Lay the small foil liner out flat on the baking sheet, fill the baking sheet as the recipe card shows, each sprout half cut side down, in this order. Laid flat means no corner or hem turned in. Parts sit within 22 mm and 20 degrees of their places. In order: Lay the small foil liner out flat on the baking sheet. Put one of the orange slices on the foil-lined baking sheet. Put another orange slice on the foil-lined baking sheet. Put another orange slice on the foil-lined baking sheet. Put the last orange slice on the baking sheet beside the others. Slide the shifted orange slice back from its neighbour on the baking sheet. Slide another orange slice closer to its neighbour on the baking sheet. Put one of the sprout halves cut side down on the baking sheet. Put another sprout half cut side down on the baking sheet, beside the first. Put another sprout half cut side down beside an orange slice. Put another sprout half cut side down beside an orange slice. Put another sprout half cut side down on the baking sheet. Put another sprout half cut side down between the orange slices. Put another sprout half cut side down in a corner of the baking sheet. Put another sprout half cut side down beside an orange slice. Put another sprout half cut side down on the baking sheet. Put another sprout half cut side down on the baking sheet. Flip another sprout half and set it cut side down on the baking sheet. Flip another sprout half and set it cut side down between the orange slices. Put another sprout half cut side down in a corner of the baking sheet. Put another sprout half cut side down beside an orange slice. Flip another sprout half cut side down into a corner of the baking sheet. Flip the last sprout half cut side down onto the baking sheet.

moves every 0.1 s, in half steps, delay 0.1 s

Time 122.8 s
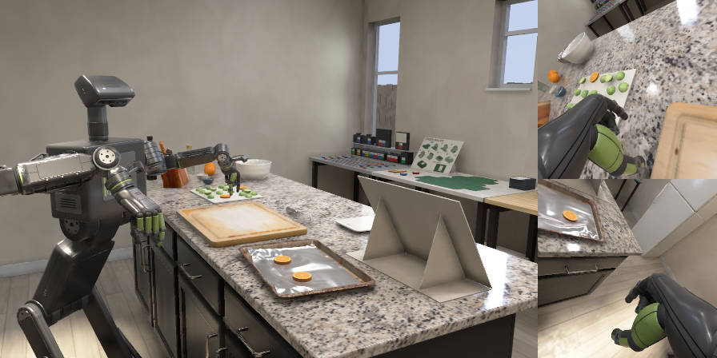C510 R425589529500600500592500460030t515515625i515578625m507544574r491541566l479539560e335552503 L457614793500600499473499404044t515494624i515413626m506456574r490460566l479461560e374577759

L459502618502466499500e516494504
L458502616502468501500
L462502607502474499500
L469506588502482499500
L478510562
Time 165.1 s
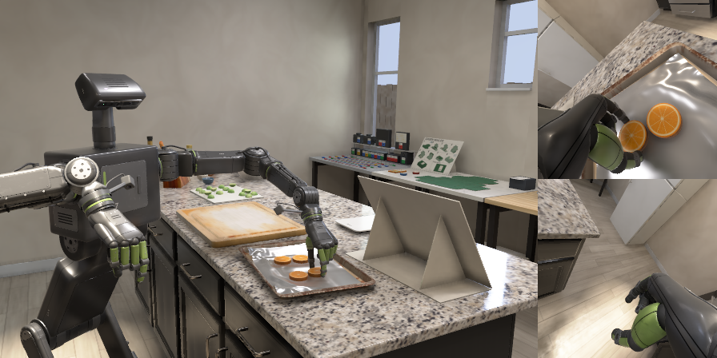C510 R430590475500600500585500447030t515515625i515578625m507544574r491541566l479539560e336552463 L536628577500600500459500591032t515486625i515423626m506456564r490459557l478459552e487559661

Lt500505500i500496500
Lt500507500i500492500m500501504r500501502l501501502
Lt500504500m500500506r499499505l501501504
Li500496500m500500506r499500505l500501503
Lm500500506r500501504l500500502
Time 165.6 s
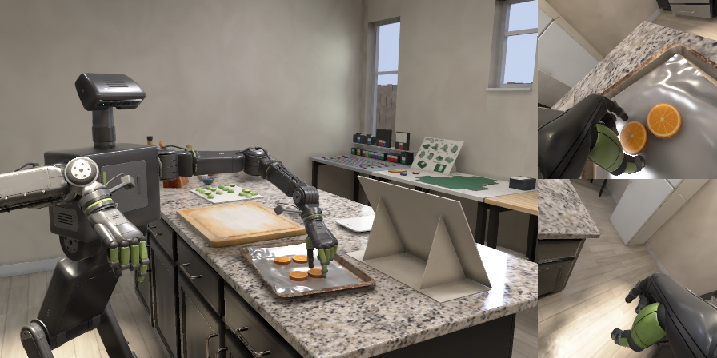C510 R430589475500600500585500447030t515515625i515578625m507544574r491541566l479539560e336552463 L536628577500600500459500591042t515493625i515414626m506457569r490460560l479461555e487559661

L499482502m500500504r500501503l500500502
L499462502m500500503r500500502
L498438501r500500502e496472507
L496424501r500500502l500500502e497466505
L496428501r500500502
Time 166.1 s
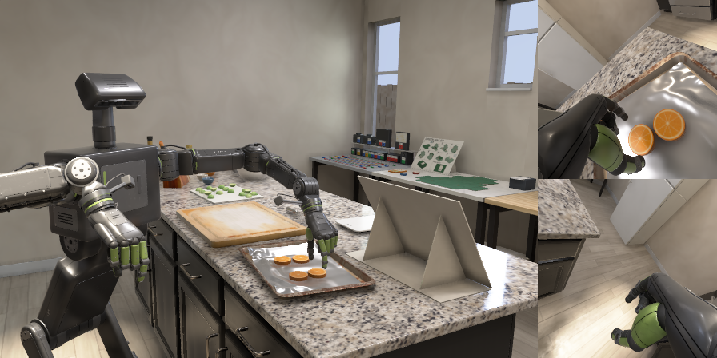C510 R430589475500600500585500447030t515515625i515578625m507544574r491541566l479539560e336552463 L536619577500600500459500591042t515493625i515414626m506457574r490460564l478461558e487556662

L496444501
L498466501
hold
hold
hold
B497502500
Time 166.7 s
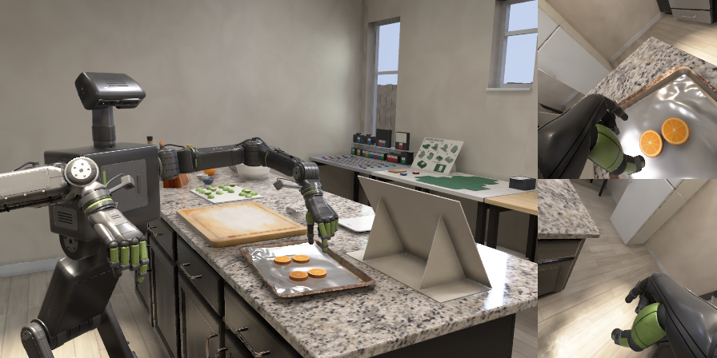C510 R430590475500600500585500447030t515515625i515578625m507544574r491541566l479539560e336552463 L536609577500600500459500591042t515493625i515414626m506457574r490460566l478461559e486551663

B492505500
B485508499
B479512499
B472517499
L498496507 B466520499
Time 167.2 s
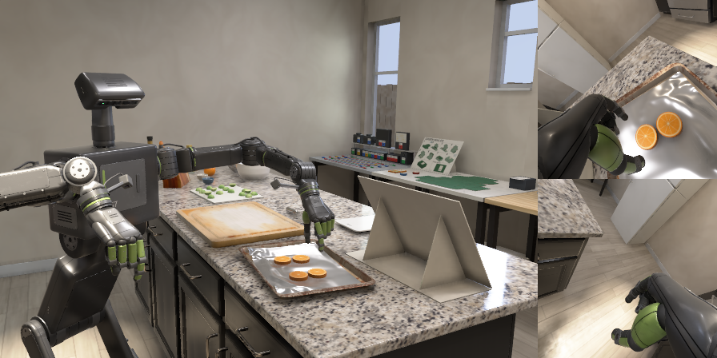C510 R426590480500600500585500447030t515515625i515578625m507544574r491541566l479539560e332552469 L532609582500600500459500591042t515493625i515414626m506457574r490460566l478461559e483551669

B460523499
B455526499
B452529499
B447531498
B445533498
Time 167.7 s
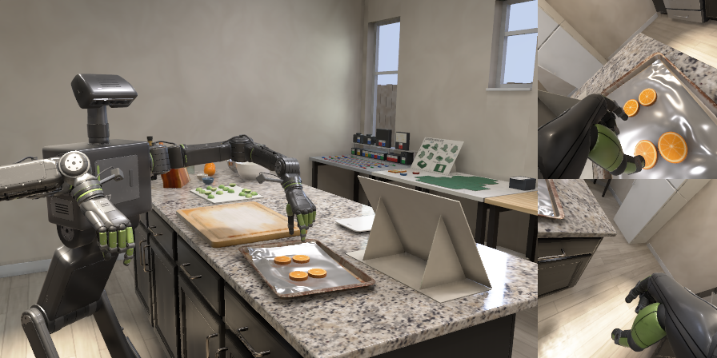C510 R414590503500600500585500447030t515515625i515578625m507544574r491541566l479539560e320552492 L520609604500600500459500591042t515493625i515414626m506457574r490460566l478461559e472551691

B441535498
B439536498
B439535498
B439536498
B439536498
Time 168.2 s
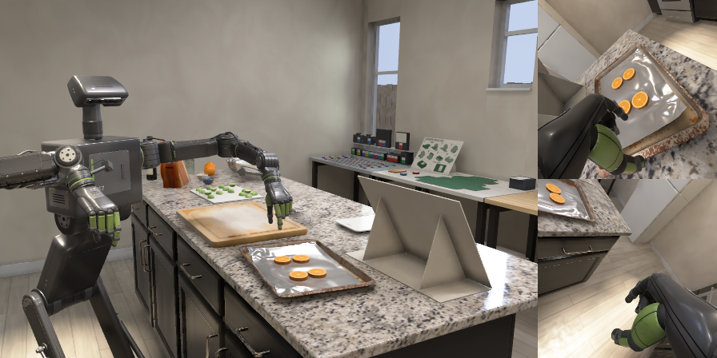C510 R396589536500600500584500446030t515515625i515578625m507544574r491541566l479539560e302552526 L503609637500600500460500592042t515493625i515414626m506457574r490460566l478461559e455551723

B440536498
B441534499
B443533499
B447531498
B452529498
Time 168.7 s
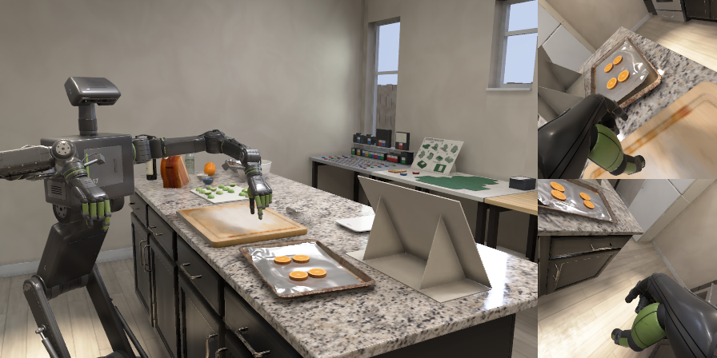C510 R378589569500600500584500446030t515515625i515578625m507544574r491541566l479539560e284552559 L486609669500600500461500592042t515493625i515414626m506457574r490460566l478461559e439551756

B456526499
B461523499
B467520499
B472516499
B478512499
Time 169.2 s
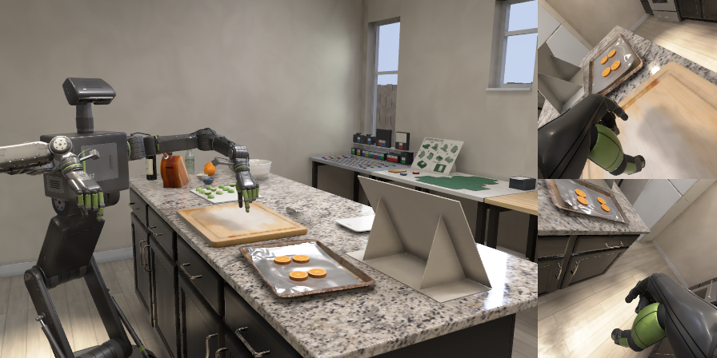C510 R366589593500600500584500445030t515515625i515578625m507544574r491541566l479539560e272552583 L474609692500600500461500592042t515493625i515414626m506457574r490460566l478461559e427551779

B485509499
B492505500
hold
hold
hold
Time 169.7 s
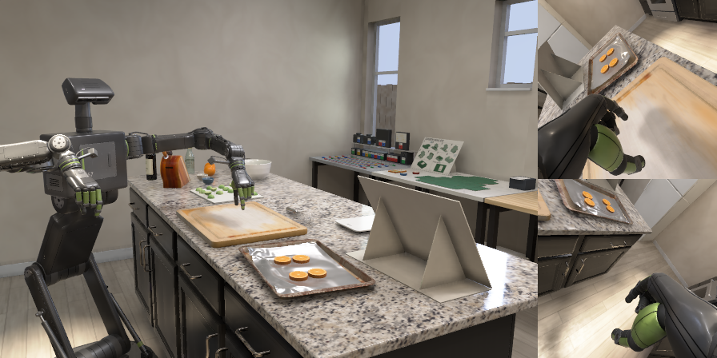C510 R362589600500600500584500445030t515515625i515578625m507544574r491541566l479539560e268552591 L471609699500600500461500592042t515493625i515414626m506457574r490460566l478461559e424551786

hold
hold
hold
hold
hold
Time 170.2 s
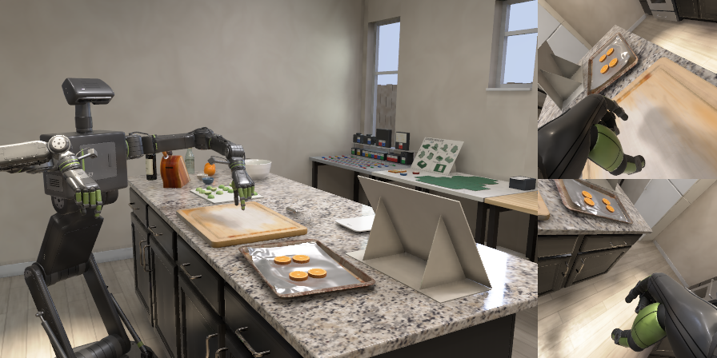C510 R362589600500600500584500445030t515515625i515578625m507544574r491541566l479539560e268552591 L470609699500600500461500592042t515493625i515414626m506457574r490460566l478461559e423551786

hold
hold
Li500499500
Lt500504500i500495500
Lt500511500i500488500
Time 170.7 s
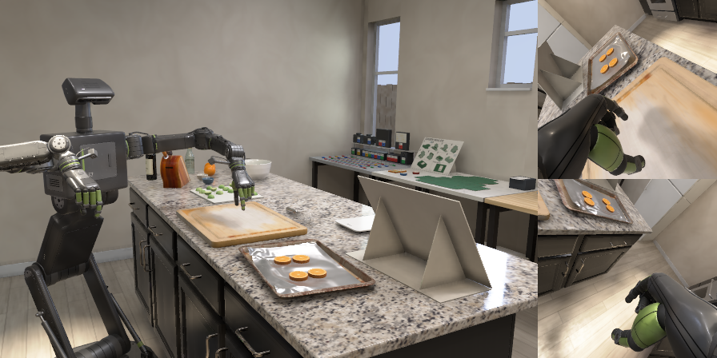C510 R362590600500600500584500445030t515515625i515578625m507544574r491541566l479539560e268552591 L471609699500600500461500592043t515493625i515413626m506457574r490460566l478461559e423551786

Lt500516499i500483499
Lt500516498i500486498
hold
hold
hold
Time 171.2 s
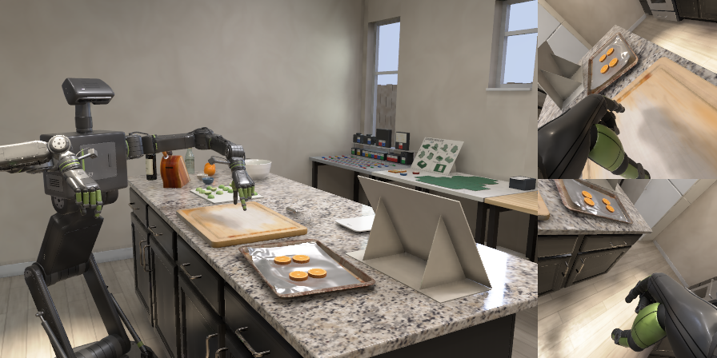C510 R362590600500600500584500445030t515515625i515578625m507544574r491541566l479539560e268552591 L471609699500600500461500592071t515512623i515395624m506457574r490460566l478461559e423551786

hold
L497500526500496500500t500485502i500510502
L496502553500494500500t500483500i500511502
L496502587500488500500t500485498i500512501
L494504610500482500500t500490492i500511494
L494508624500478500500t501489485i500510490
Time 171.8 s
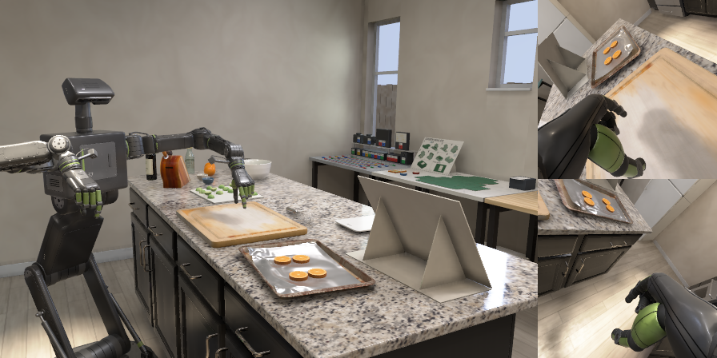C510 R362590600500600500584500445030t515515625i515578625m507544574r491541566l479539560e268552591 L470610712500600500455500589048t515495623i515407626m506457574r490460566l478461559e420552795

L492508627500478500500t501490485i501512482
L493508629500476500500t500496491i501507488
L492508627500474500500t500498496i501503493
L493508629501470502500t500499500i500500501
L493506629501470502500t500495499i500503500m500500499r500499499l501500499
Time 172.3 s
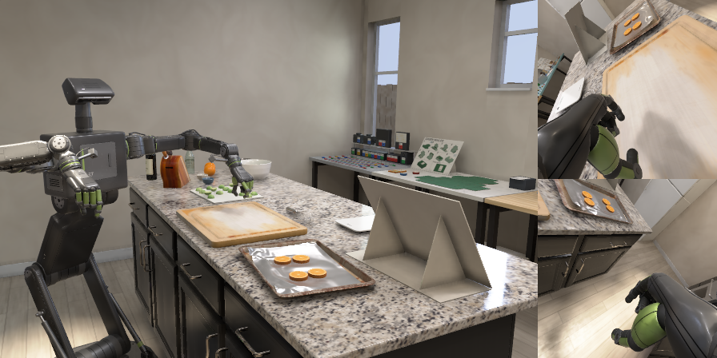C510 R362589600500600500584500445030t515515625i515578625m507544574r491541566l479539560e268552591 L468613747501600499436501576031t516485608i516421609m506457574r490460566l478461559e402557818

L492506627500470500500t500499500i500501499m500500501r500499500l501500500
L492508625502470499500t500497499i500504498m500500499r500499499l501500499e429520541
L493508629502470501500t500502499i500499498m500500501r500500501l500500501e431524534
L492506627501470502500i500499499
L494506624500472500500t500502500
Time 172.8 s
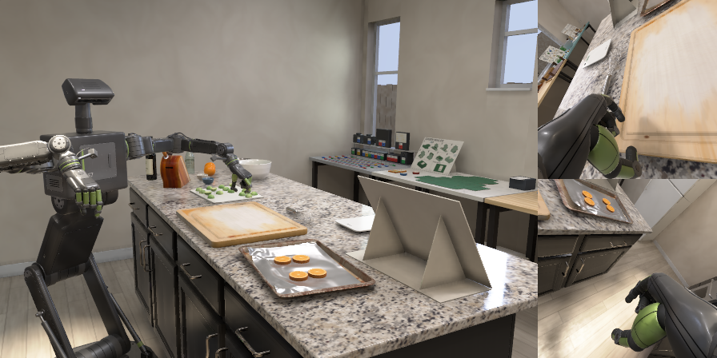C510 R362589600500600500584500445030t515515625i515578625m507544574r491541566l479539560e268552591 L466615782500600500416500555027t516482607i516424607m506457574r490460566l479461559e382562831

L492508627500472500500
L492506627500474500500
L492506625500476500500e465512510
L494506624502478499500e473514506
L493506623502480499500e480512504
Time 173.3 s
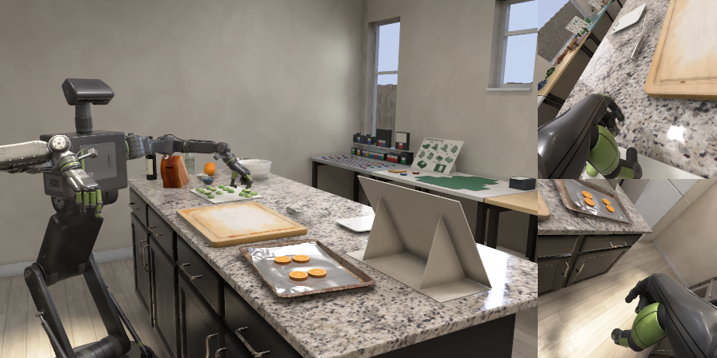C510 R362590600500600500584500445030t515515625i515578625m507544574r491541566l479539560e268552591 L464617817500600499406500533029t516484607i516422607m506457574r490460566l479461559e368564835

L495508607500484500500e490506501
L495512591500490500500e502508499
L497512561e501508498
L497516534502498499500
L499510513
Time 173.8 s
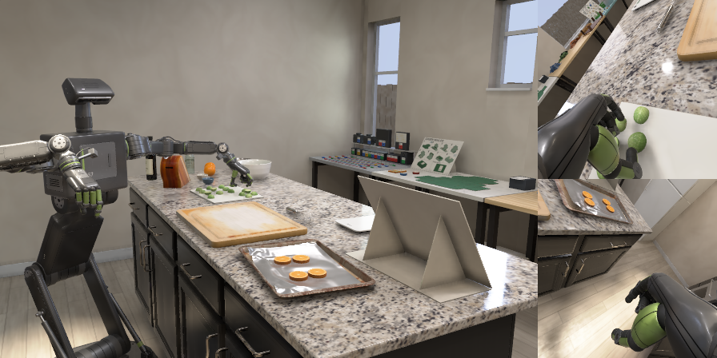C510 R362589600500600500584500445030t515515625i515578625m507544574r491541566l479539560e268552591 L463621841500600499403500523029t516484607i516422607m506457574r490460566l479461559e366567836

hold
hold
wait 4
L499496496
hold
hold
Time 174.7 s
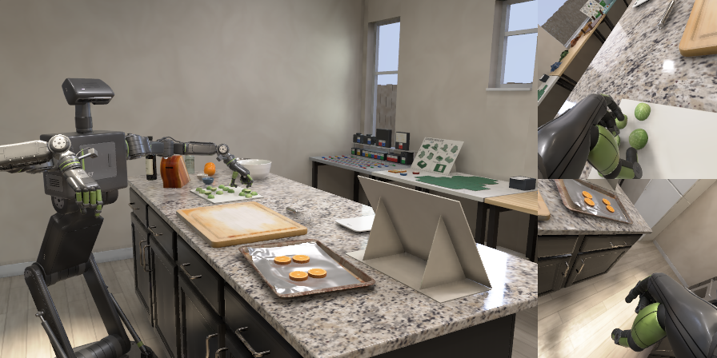C510 R362589600500600500584500445030t515515625i515578625m507544574r491541566l479539560e268552591 L463622842500600500403500523029t516484607i516422607m506457574r490460566l479461559e367567835

hold
L498510499
L500524500
L500534500
L500538500
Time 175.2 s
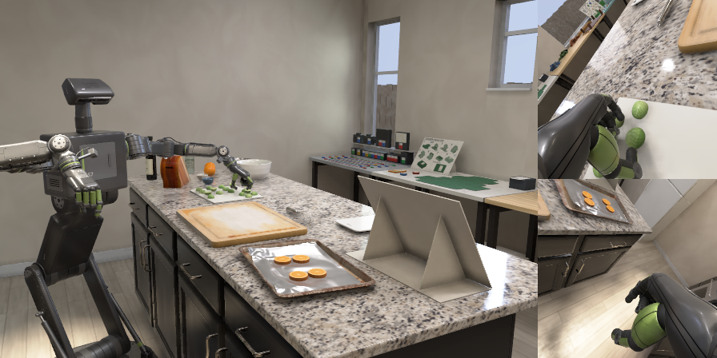C510 R362589600500600500584500445030t515515625i515578625m507544574r491541566l479539560e268552591 L463626842500600500403500523029t516484607i516422607m506457574r490460566l479461559e367568835

L500532500
L500520500
L500508500
hold
L498500499
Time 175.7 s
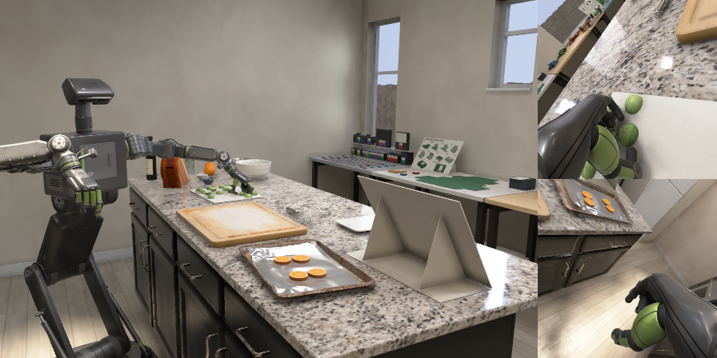C510 R362589600500600500584500445030t515515625i515578625m507544574r491541566l479539560e268552591 L463632842500600500403500523029t516484607i516422607m506457574r490460566l479461559e368569835

Lt501495499i501506500
Lt502488500i502512501
hold
Lt501491500i501512500
Lt500501500i500501500
Lt499503498i500503498m500500498r500500498l500500499
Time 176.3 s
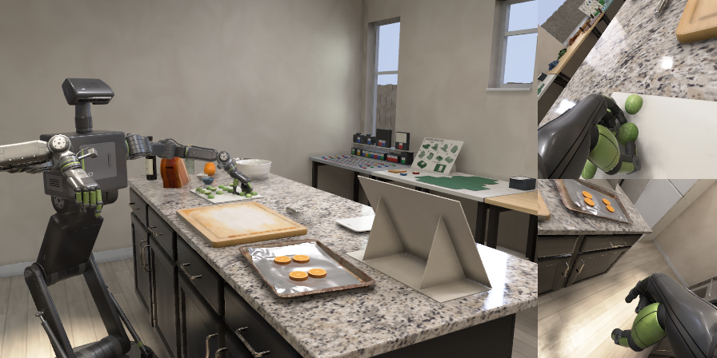C510 R362589600500600500584500445030t515515625i515578625m507544574r491541566l479539560e268552591 L463632842500600500403500523016t517476607i517432609m506457574r490460566l479461559e368569835

Lm500500497r500500497l501500497
Lt500498499i500505499m500500497
Lm500500497r500500497
Lm500500497r500500497l500500498
Li501503499m500500497
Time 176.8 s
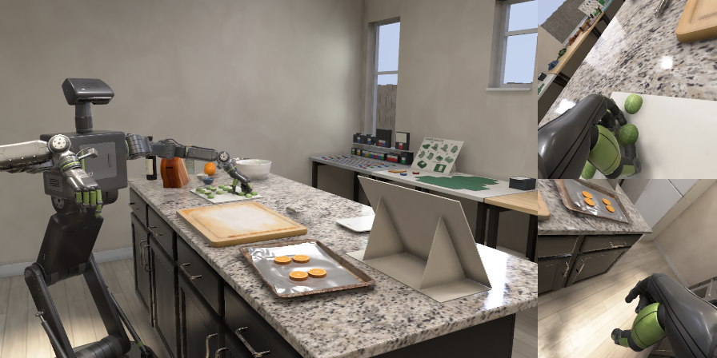C510 R362589600500600500584500445030t515515625i515578625m507544574r491541566l479539560e268552591 L463632842500600500403500523017t516477607i517433608m506457571r490460563l479461557e368569835

L499496498m500500497r500499497l500499498
L499482498
L499464498
L498442499
L496424499
